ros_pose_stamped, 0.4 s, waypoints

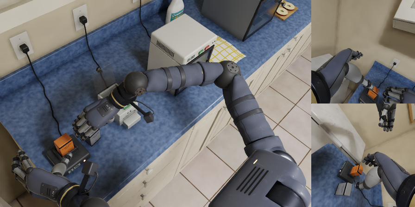R 552 50 207, 31 17 -93, -2 98 18, 74, tips 15 2 124, 21 91 125, 4 91 125, -12 92 122, -28 93 108. L 507 223 334, 77 -41 -50, -58 -78 -25, 96, tips 15 12 123, 21 -106 124, 4 -106 125, -13 -107 122, -28 -104 102. Camera 137 285 1023, 36 -46 -81, -70 -71 9
right_pose: {position: {x: 0.5518, y: 0.0498, z: 0.2074}, orientation: {x: 0.005, y: 0.984, z: 0.089, w: 0.157}}
right_gripper: {position: 0.0741}
right_thumb: {thumb_x: 0.0153, thumb_y: 0.0020, thumb_z: 0.1244}
right_index: {index_x: 0.0212, index_y: 0.0910, index_z: 0.1252}
right_middle: {middle_x: 0.0041, middle_y: 0.0913, middle_z: 0.1252}
right_ring: {ring_x: -0.0124, ring_y: 0.0915, ring_z: 0.1216}
right_little: {little_x: -0.0280, little_y: 0.0932, little_z: 0.1078}
left_pose: {position: {x: 0.5069, y: 0.2233, z: 0.3341}, orientation: {x: 0.799, y: -0.331, z: 0.500, w: 0.048}}
left_gripper: {position: 0.0960}
left_thumb: {thumb_x: 0.0150, thumb_y: 0.0120, thumb_z: 0.1231}
left_index: {index_x: 0.0211, index_y: -0.1056, index_z: 0.1242}
left_middle: {middle_x: 0.0040, middle_y: -0.1062, middle_z: 0.1253}
left_ring: {ring_x: -0.0126, ring_y: -0.1069, ring_z: 0.1215}
left_little: {little_x: -0.0282, little_y: -0.1044, little_z: 0.1022}

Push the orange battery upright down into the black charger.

finished: true
